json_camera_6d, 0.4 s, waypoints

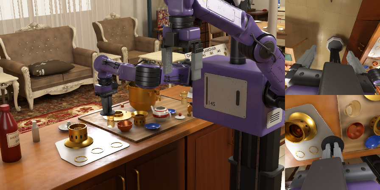R -161 66 1882, 4 95 30, 73 -23 64, 12. L 107 -63 1125, 3 96 29, -68 -19 71, 94. Base. Camera 1684, -3 -96 -29
{"right": {"position": [-0.161, 0.066, 1.882], "rotation": [-0.680, -0.191, 0.708, 0.732, -0.230, 0.641], "gripper": 0.012}, "left": {"position": [0.107, -0.063, 1.125], "rotation": [-0.735, 0.223, -0.640, -0.677, -0.193, 0.710], "gripper": 0.094}, "base": [0.000, 0.000, 0.000]}

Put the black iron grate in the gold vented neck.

{"right": {"position": [-0.284, 0.078, 1.837], "rotation": [-0.693, -0.189, 0.696, 0.720, -0.225, 0.656], "gripper": 0.000}, "left": {"position": [0.107, -0.063, 1.125], "rotation": [-0.735, 0.222, -0.641, -0.677, -0.194, 0.710], "gripper": 0.094}, "base": [0.000, 0.000, 0.000]}
